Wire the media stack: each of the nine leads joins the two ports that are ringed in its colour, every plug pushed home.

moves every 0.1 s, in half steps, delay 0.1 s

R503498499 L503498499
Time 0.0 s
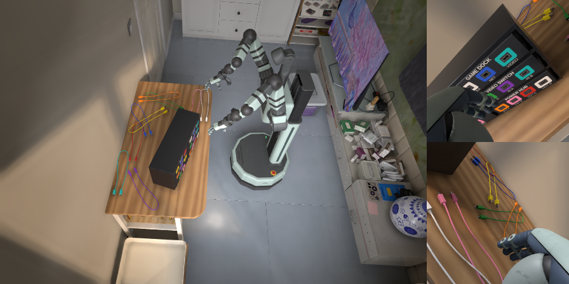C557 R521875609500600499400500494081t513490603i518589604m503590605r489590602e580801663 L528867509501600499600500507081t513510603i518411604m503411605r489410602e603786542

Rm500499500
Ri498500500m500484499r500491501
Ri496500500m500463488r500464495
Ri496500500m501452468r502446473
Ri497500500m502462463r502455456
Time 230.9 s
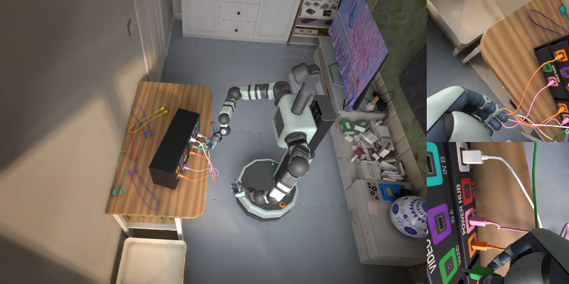C557 R499886493408515464515599504002t512529605i513549606m505537554r492536548e555842569 L549861419464519591539414533024t512479604i518442606m503443605r490442602e609771398

R501498507
hold
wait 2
R499498502
R497498503
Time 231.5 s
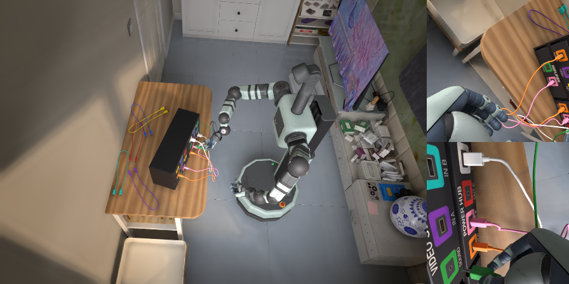C557 R499886493408516464515599504002t512529605i513549606m505537554r492536548e555842569 L549861419464519591539414533024t512479604i518442606m503443605r490442602e609771398

R491498505498498499500
R487498506499498497500
R489500506501498498500
R494500504500498500500
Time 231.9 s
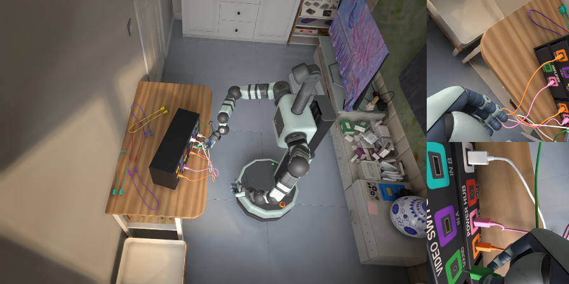C557 R497886494408516463516599504002t512529605i513549606m505537554r492536548e555841570 L549861419464519591539414533024t512479604i518442606m503443605r490442602e609771398

hold
R501498503
hold
hold
R499498502499498497500
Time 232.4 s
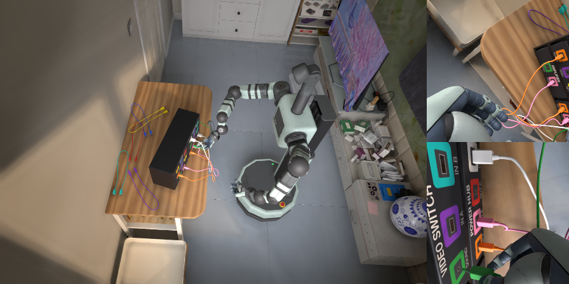C557 R496886494409516462516599504002t512529605i513549606m505537554r492536548e555841570 L549861419464519591539414533024t512479604i518442606m503443605r490442602e609771398

R497498503
R496498505
R496498505
R497498503
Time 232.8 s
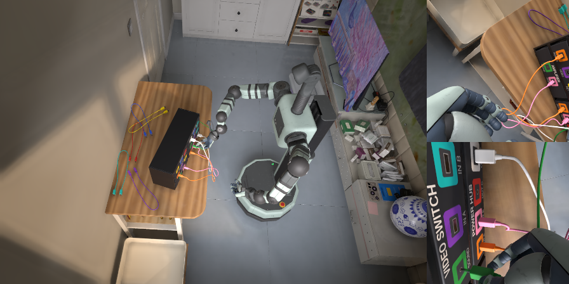C557 R495886494409517461517598504002t512529605i513549606m505537554r492536548e555841571 L549861419464519591539414533024t512479604i518442606m503443605r490442602e609771398

R497498503
R499498504
R499498504
R499498504
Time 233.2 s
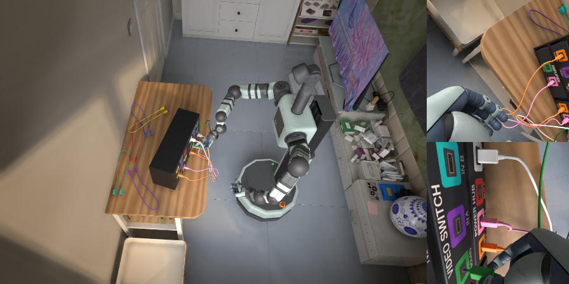C557 R494886494409517461517598504002t512529605i513549606m505537554r492536548e555840571 L549861419464519591539414533024t512479604i518442606m503443605r490442602e609771398

hold
Rt502510497i502490497r500499501
Rt502511496i502489496
Rt502513495i502487495m500501499r500500499
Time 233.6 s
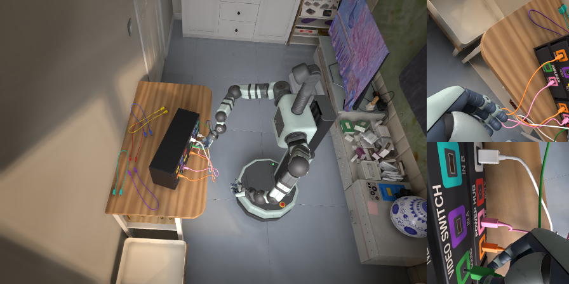C557 R494886495409517461517598504001t512529605i514549606m505537554r492535548e555840571 L549861419464519591539414533024t512479604i518442606m503443605r490442602e609771398

Rt502514495i502485494
R497500503t502516495i503484494
R494498504t502514496i503485495m500500499
R493498506t502516495i503484494
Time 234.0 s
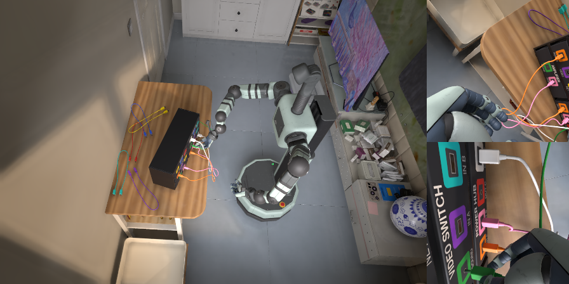C557 R493886495409517461517598504001t512530605i514549606m505538553r492536547e555840571 L550861419464519591539414533024t512479604i518442606m503443605r490442602e609771398

R491496507t503516494i502483493
R488494508t503516494
R491494505i501482493
hold
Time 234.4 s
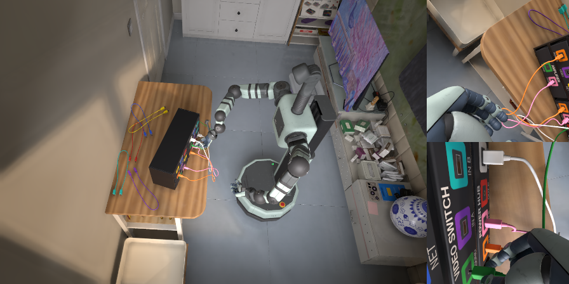C557 R492886495410518461517598504000t510531604i516549606m505538553r492536547e555840571 L549861419464519591539414533024t512479604i518442606m503443605r490442602e609771398

R494496504
hold
Rt505519493i504479491
R492498503t506527487i506470484
R490498504t507530485i507468482
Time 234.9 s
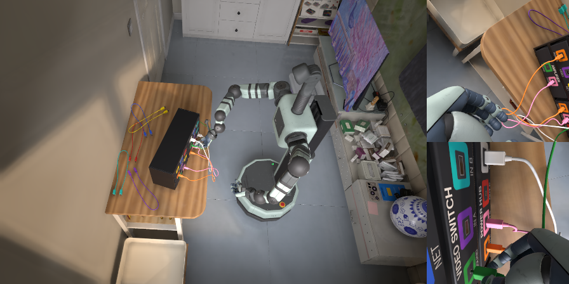C557 R492885496410517461517598504000t510531604i513550606m505538553r492536547e555840571 L550861419464519591539414533024t512479604i518442606m503443605r490442602e609771398

R487496506
R486494507
R484492508t508529485
R483492510
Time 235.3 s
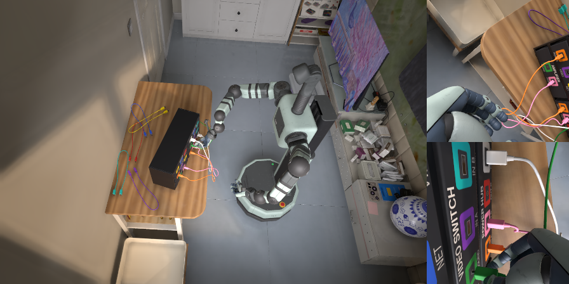C557 R491885496410518461518598504000t508532604i513549606m505538553r492536547e554840571 L550861419464519591540414533024t512479604i518442606m503443605r490442602e609771398

R484492508
hold
hold
hold
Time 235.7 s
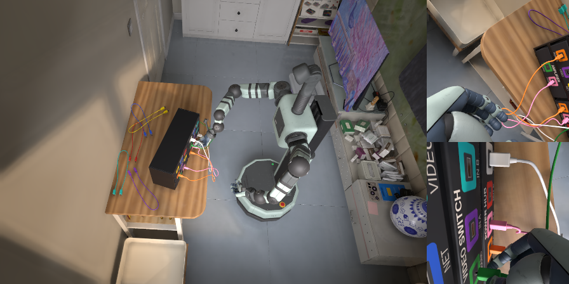C557 R491885496410518461518598504000t505534603i513549606m505538553r492536547e554839571 L550861419464519591539414533024t512479604i518442606m503443605r490442602e608771398

R486494503
R484494502
R484492502
R484492502
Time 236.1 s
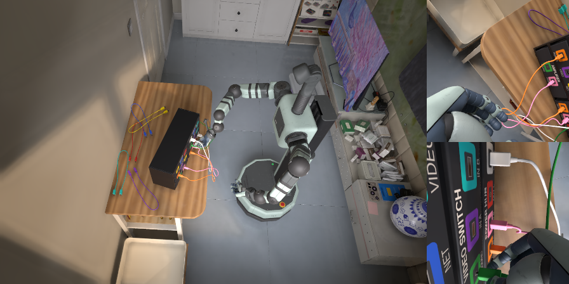C557 R490885496410518461518598504000t504534603i513549606m505538553r492536547e554839571 L550861419464519591540414533024t512479604i518442606m503443605r490442602e608771398

R485492505
R487490506
R493488506
R493488508
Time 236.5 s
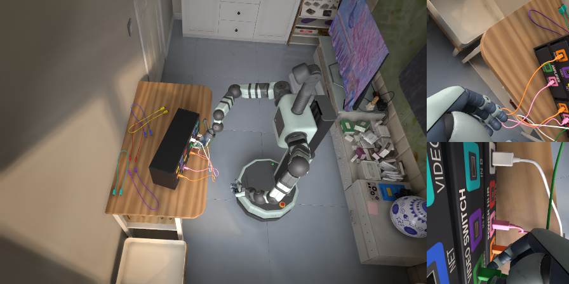C557 R489885497410518461518598504000t504534603i513549606m505538553r492536547e554839571 L549861419464519591539414533024t512479604i518442606m503443605r490442602e608771398

hold
hold
R492492503
hold
R490494503
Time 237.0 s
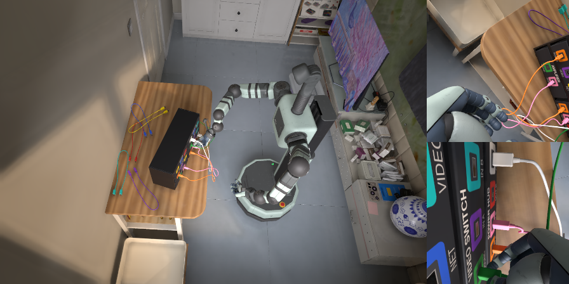C557 R489885497410518461518598504000t504534603i513550606m505538553r492536547e554839571 L549861419464519591539414533024t512479604i518442606m503443605r490442602e609771398

hold
R492492503
hold
R492494503
R497496501
R501500496
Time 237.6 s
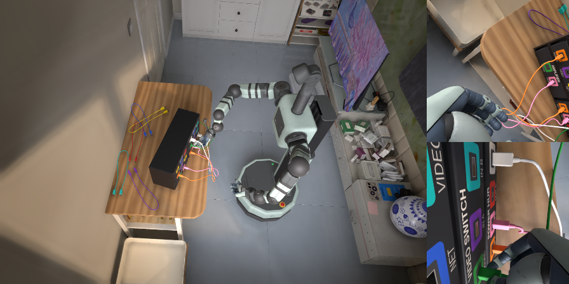C557 R489885497410518461518598504000t504534603i513550606m505538553r492536547e554839571 L549861419464519591539414533024t512479604i518442606m503443605r490442602e609771398

R506502496499500502500e503510499
R508502497e503510497
R509500495
R510500496
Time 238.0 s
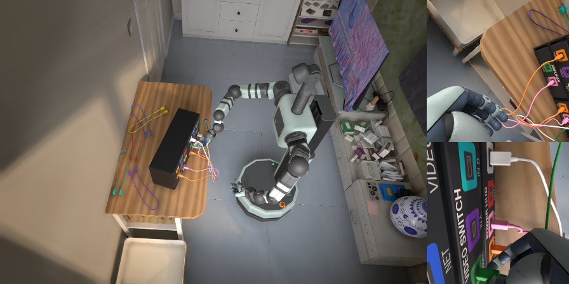C557 R490885496409517462517598504000t505532603i514548606m505538553r492536547e555840571 L549861419464519591539414533024t512479604i518442606m503443605r490442602e608770398

hold
hold
Rt509527488i505472485m500500501r500500501
Rt508513495i502486493m500500502r500499504
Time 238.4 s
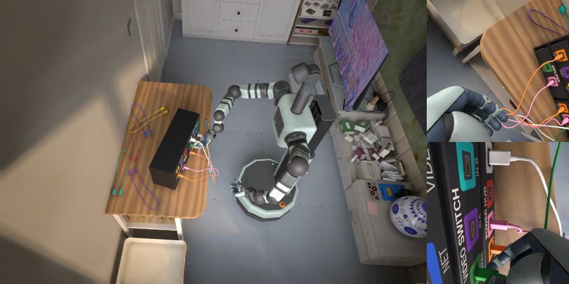C557 R490886496409517462517598504000t506532604i514548606m505538553r492536547e555840571 L549861419464519591539414533024t512479604i518442606m503443605r490442602e609770398

R510498497t507496500i500503499m500500505
R510498497t507490501i499509500m500499505r500498506
Rt506490501i499510500m500499504r500499506
Rt503492500i498509500m500500502
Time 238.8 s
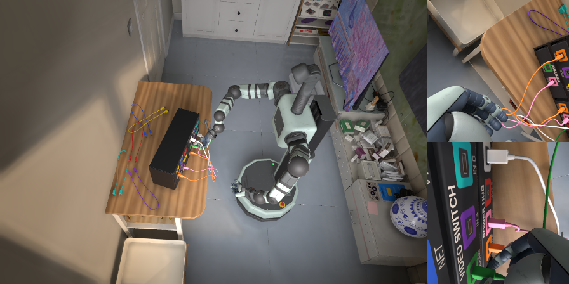C557 R491885495409517461517598504007t512526604i514553605m505537558r492534552e555840571 L549861419464519591539414533024t512479604i518442606m503443605r490442602e609770398

Rt500497500i499503500m500500502r500500503
Rr500500502
Rt499501500m500500502
R506498502i500499500m500500502
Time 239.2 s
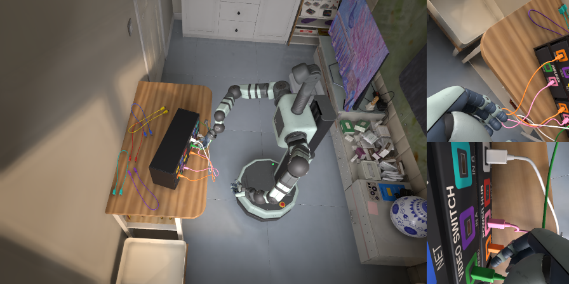C557 R491886495409517461517598504014t513521604i512558605m505537560r492534556e555840571 L549861419464519591539414533024t512479604i518442606m503443605r490442602e609770398

R516494504i500499500
R526488506m500500502
R541482510
R556476516499498502500r500500499
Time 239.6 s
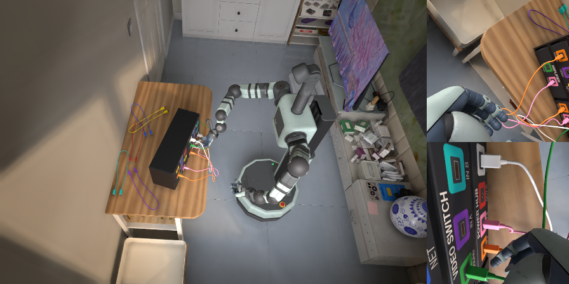C557 R495884496410517461517598504013t513521604i512558606m506537562r492534557e555840572 L549861419464519591539414533024t512479604i518442606m503443605r490442602e609770398

R563470530497492503500
R567466547493484506500
R564468571490478509500e555500615
R558474592488472513500
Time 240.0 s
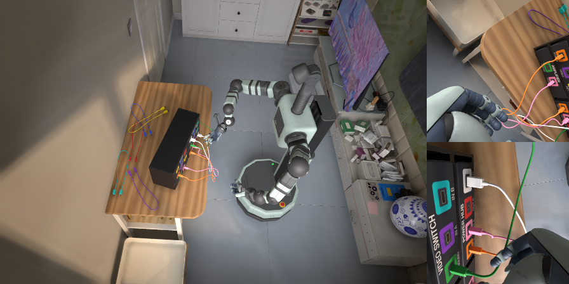C557 R509878504413513453514599502013t513521604i512558606m506537562r492534556e558839583 L549861419464519592539414533024t512479604i518442606m503443605r490442602e609770398

R547480607490470515500
R534488613493474517500
R520502616500482515500
R503518616510494513500
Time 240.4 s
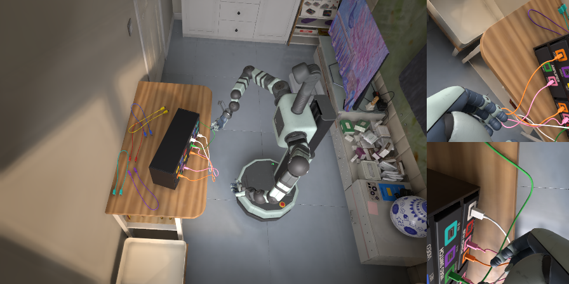C557 R518875530423500436502600499013t513521604i512558606m506537562r492534556e587834618 L550861419464519591540414533024t512479604i518442606m503443605r490442602e609771398

R487534611520506508500
R474546606530514506500
R462550599537520504500e506506500
R454552592542524502500e487518490
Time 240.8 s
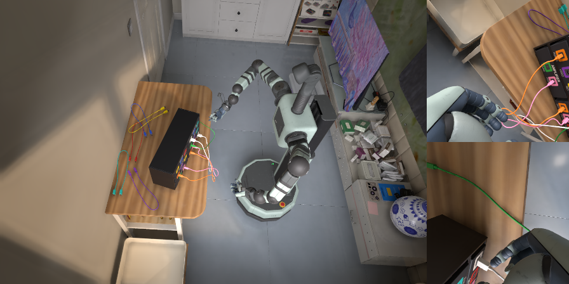C557 R513884553418509444497598519013t513521604i512558606m506537562r492534556e596831622 L549861419464519591539414533024t512479604i518442606m503443605r490442602e608771398

R450550581546522497500
R445542573550518494500
R441534560553512491500
R441530550554508489500
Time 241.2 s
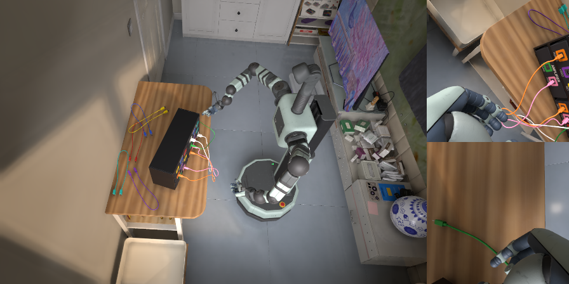C557 R502894568412527460504587549013t513521604i512558606m506537562r492534556e590834619 L549861419464519591539414533024t512479604i518442606m503443605r490442602e608771398

R442522541555502488500
R443514535553498487500
R443508529553494487500e440512441
R445506523555490488500
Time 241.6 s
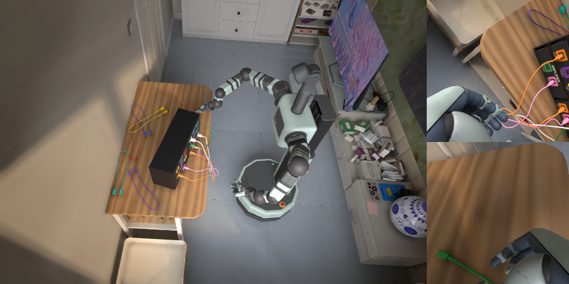C557 R489899578416548476511560579013t513521604i512558606m506537562r492534556e575837608 L549861419464519591539414533024t512479604i518442606m503443605r490442602e608771398

R447504520552488489500
R446500517553486491500
R452500513549484492500
R459500511543486494500
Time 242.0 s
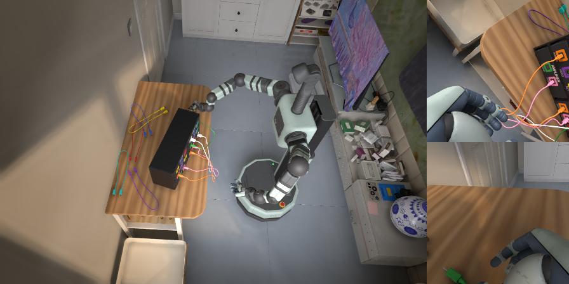C557 R477900582422562490506523597013t513521604i512558606m506537562r492534556e564837595 L549861419464519591539414533024t512479604i518442606m503443605r490442602e609771398

R468500509534488496500
R478498506522492498500
R490498504511496500500
R497498501504498500500
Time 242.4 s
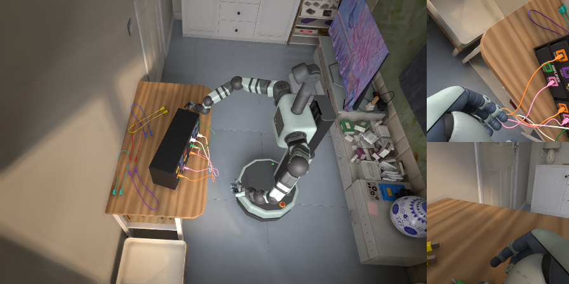C557 R470901584425566498499501600013t513521604i512558606m506537562r492534556e559836587 L549861419464519591539414533024t512479604i518442606m503443605r490442602e609770398

hold
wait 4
R504498500
hold
hold
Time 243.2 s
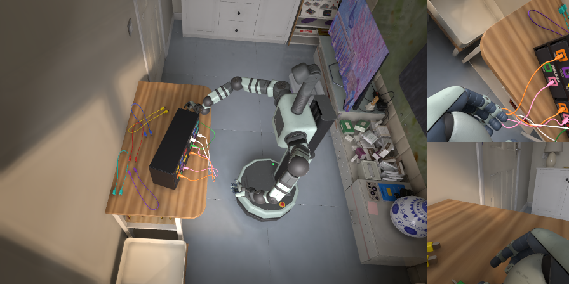C557 R470901584425566499498500600013t513521604i512558606m506537562r492534556e559836586 L549861419464519591539414533024t512479604i518442606m503443605r490442602e609771398

R502500501
hold
R500500500
R493508497
R484518496
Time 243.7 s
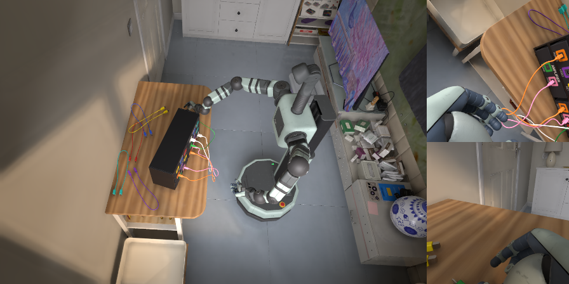C557 R470901584425566499498500600013t513521604i512558606m506537562r492534556e559836586 L549861419464519591539414533024t512479604i518442606m503443605r490442602e609771398

R479532494500498500500
R481538494
R488532497
R497522501
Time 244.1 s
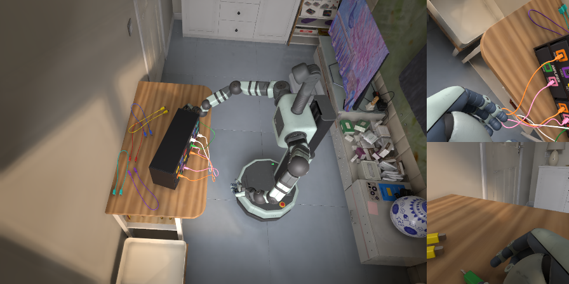C557 R466907582425566498497500600013t513521604i512558606m506537562r492534556e557840579 L549861419464519591539414533024t512479604i518442606m503443605r490442602e609771398

R504512506
R506504511
R505500515
R505500515
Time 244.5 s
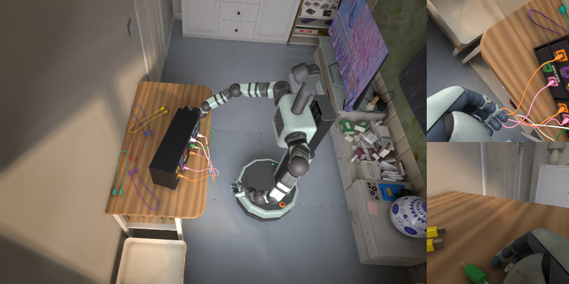C557 R465911583425566498497500600013t513521604i512558606m506537562r492534556e557842577 L549861419464519591539414533024t512479604i518442606m503443605r490442602e609770398

R504498512
R501498507
R498498499
R494498493
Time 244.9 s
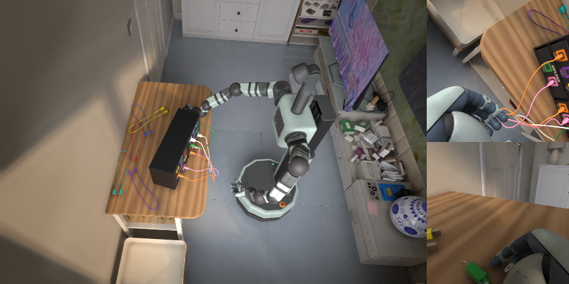C557 R465911586425566498497500600013t513521604i512558606m506537562r492534556e557842578 L549861419464519591539414533024t512479604i518442606m503443605r490442602e609770398

R493500491
R493500491
R498502495
R501504498
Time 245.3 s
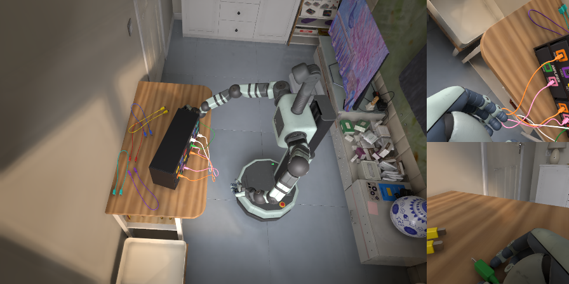C557 R463911584425566498497500600013t513522604i512558606m506537562r492534556e557843574 L549861419464519591539414533024t512479604i518442606m503443605r490442602e609770398

hold
hold
hold
R503502499500508500500t499503500i500496500
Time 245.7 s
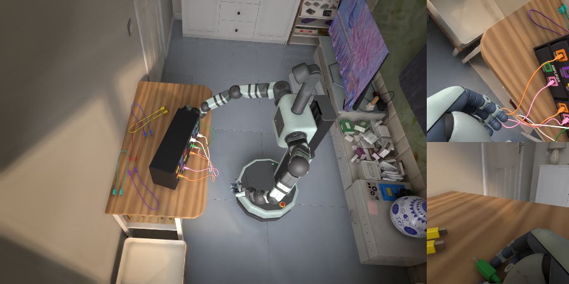C557 R463911584425566498497500600013t513522604i513558606m506537562r492534556e557844574 L549861419464519591539414533024t512479604i518442606m503443605r490442602e609771398

R503502499500516500500t499504500i500494500
R503502499500520500500
R504502500500520500500t499504500i500493500
R506502500500512500500t500504500i501493500
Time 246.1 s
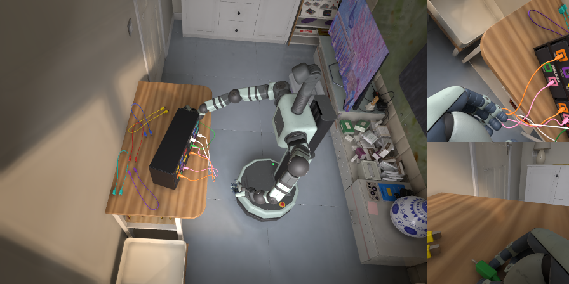C557 R463911584425566507509500600008t513525604i513553606m506537562r492534556e556846566 L549861419464519591539414533024t512479604i518442606m503443605r490442602e609771398

R506502500t500504500i501493500
Rt499505500i501492499
Rt499505498i501492497r500500499
Rt500511496i502488495m500500497r500500498
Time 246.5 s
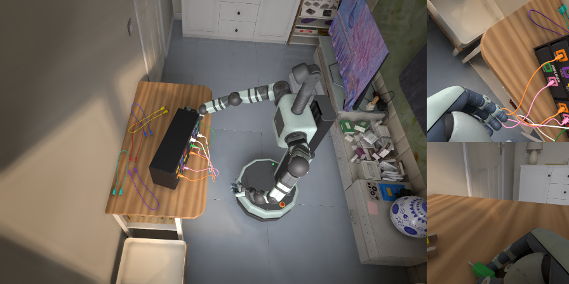C557 R463911584425565510512500599004t514527605i513549607m505537562r492534556e556847562 L550861419464519591539414533024t512479604i518442606m503443605r490442602e609771398

Rt501516494i503484493r500500497
R504498501t500515495
R506492502m500500497r500500498
R505482504t500513496i501487495r500500498
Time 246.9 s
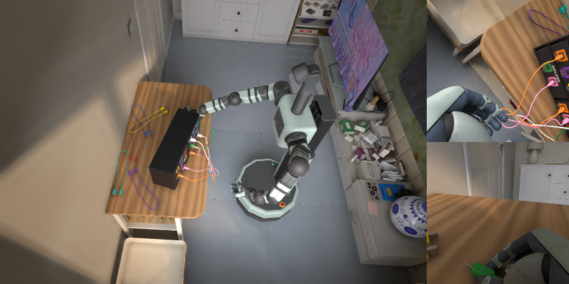C557 R463911583425566509512500599002t513528604i515547606m506537559r492534553e556847562 L549861419464519591539414533024t512479604i518442606m503443605r490442602e609771398

R503472503t501508498i499491497m500500497r500500498
R504460501t503506499i499493498m500500497r500500498
R504452501r500500498
R504460501t503507498m500500498
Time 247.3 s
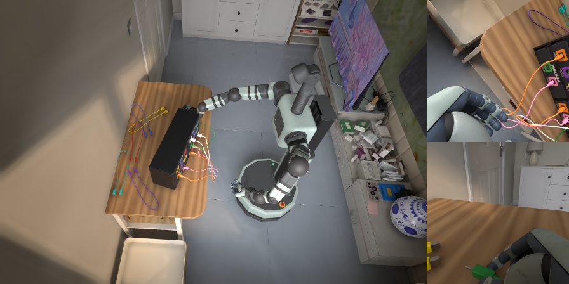C557 R463905584425566509512500599003t512527604i513548606m506537556r492534551e555843567 L549861419464519591539414533024t512479604i518442606m503443605r490442602e609770398

R504474501r500501498
R504486501
hold
hold
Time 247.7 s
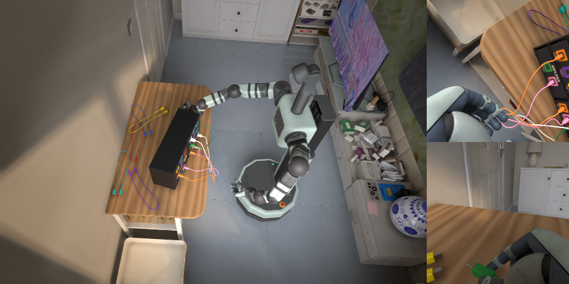C557 R463900584425566509512500599002t514528604i513548606m506537555r492535549e554839571 L549861419464519591539414533024t512479604i518442606m503443605r490442602e609770398

R513496499497498501500
R527490496492496503500
R546482493487490506500
R564476487483486506500
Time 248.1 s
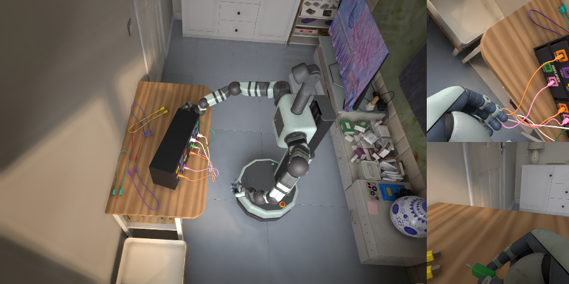C557 R469898582423564503508505600002t514528604i513548606m506537555r492535548e557836581 L549861419464519591539414533024t512479604i518442606m503443605r490442602e609770398

R580470483478484506500i501491497r500501500
R591468478475480507500t501509497i501490496r500501499
R595468474472478506500t501511497i502488496m500501499e566486593
R596470472469480502500t501512496i502488495
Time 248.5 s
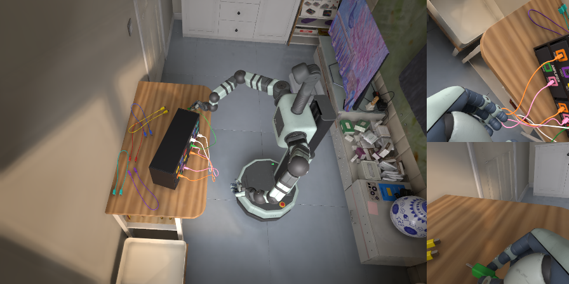C557 R484892578421560485496520598002t514527604i513548606m506537555r492536548e565833598 L549861419464519591539414533024t512479604i518442606m503443605r490442602e609771398

R594474469467480502500t502514496i503486495m500501498
R591476466466480499500t502515495i503485494
R593478462465482497500
R589482461464484494500i501484493
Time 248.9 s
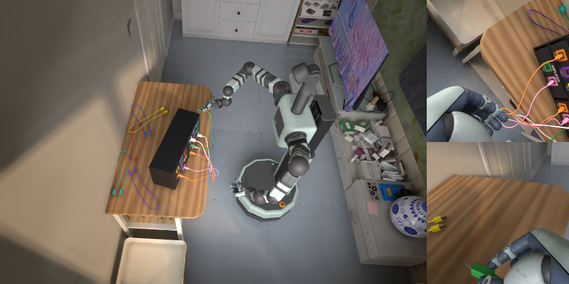C557 R505887570425552460482543589002t514528604i515548606m506538553r492536547e580829614 L549861419465519591539414533024t512479604i518442606m503443605r490442602e609771398

R590486459463484491500
R588488458463484491500
R580488461464486492500
R567490467471488492500
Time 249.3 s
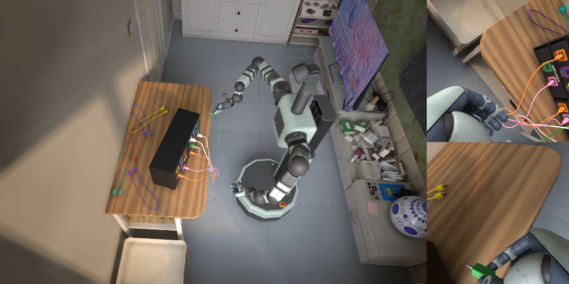C557 R524884561433542438476566571002t513528604i513547606m506538552r492536547e595825623 L549861419464519591539414533024t512479604i518442606m503443605r490442602e609771398

R547494474479490494500
R530496484487494495500t502510497i502489496r500501499
R516498493t502506499i501493498
R505500498498498499500m500499501r499500500
